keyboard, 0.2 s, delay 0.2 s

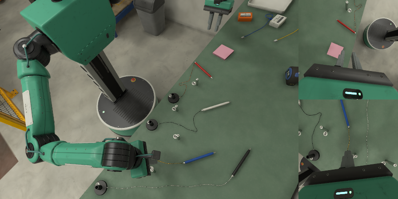R -119 668 109, 34 94 6, 17 0 -99, 0. L 186 599 690, -18 95 -27, -83 1 56, 24. Camera 753, -17 86 48, 98 20 0

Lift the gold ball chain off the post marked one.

-
